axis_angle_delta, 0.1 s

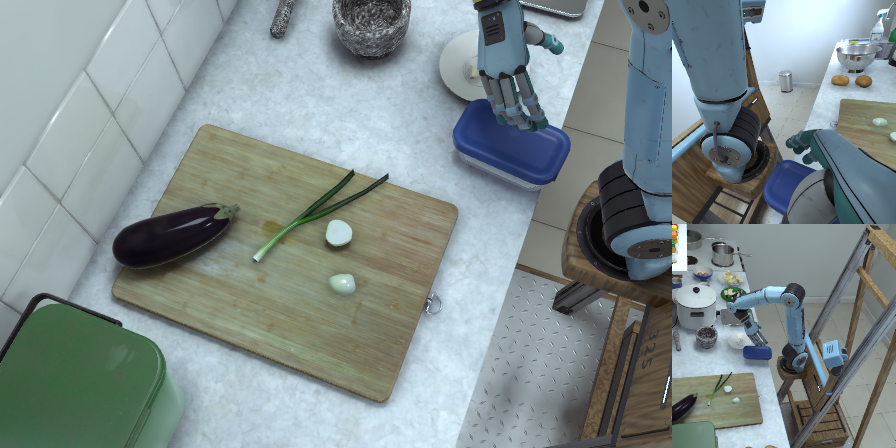R 420 -161 163, -67 -7 -74, -7 100 -2, 96, tips 16 -17 120, 21 111 121, 4 111 123, -17 104 122, -30 108 100. Camera 408 496 1059, 21 -36 -91, -92 -38 -7

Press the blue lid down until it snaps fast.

position: 0.8 1.2 3.7; rotation: -0.10 0.99 -0.12 0.3; thumb: 0.0 -0.1 0.0; index: 0.0 0.1 0.0; middle: 0.0 -0.1 0.0; ring: 0.4 0.7 -0.3; little: 0.2 0.1 -0.1
